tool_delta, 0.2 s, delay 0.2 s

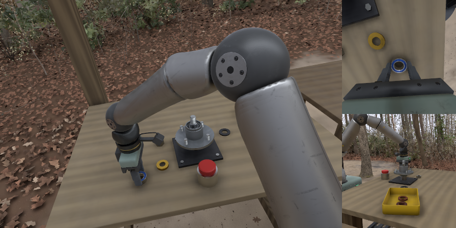R -169 518 469, 0 100 0, -1 0 -100, 43. Base. Camera 539, -7 54 84, 99 13 0

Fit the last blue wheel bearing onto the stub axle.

R500500487500500500484 B500500500
